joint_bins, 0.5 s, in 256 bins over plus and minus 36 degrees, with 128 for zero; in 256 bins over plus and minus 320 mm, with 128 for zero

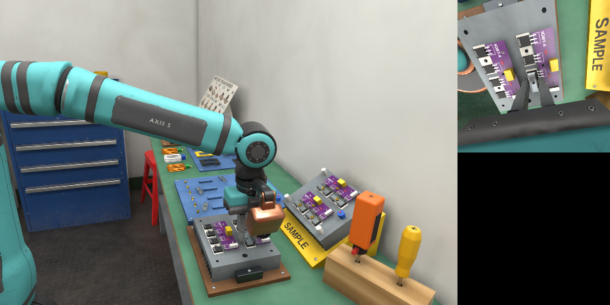R joints 53 -4 111 0 73 79, 385 -432 55, 0 0 -100, 74 -67 0, 20. Base. Camera -185 -689 497, 82 45 -36, 49 -87 3

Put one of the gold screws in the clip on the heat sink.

121 123 127 128 134 141 47 128 128 128
